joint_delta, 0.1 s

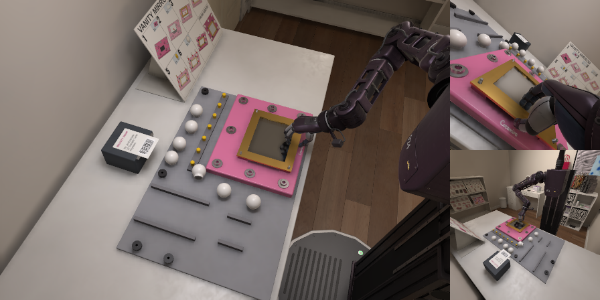R joints 22 65 -78 132 -12 -64 91, 338 -185 57, 12 4 -99, 99 0 12, 24, tips 12 21 104, 19 58 106, 5 58 106, -9 36 47, -18 35 43. Torso joints 751. Base. Camera 369 517 943, 15 -55 -82, -95 -32 4

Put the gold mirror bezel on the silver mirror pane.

R499500500501498499501510t500495500i500505500m500504500r500498502l500499502 B500500500
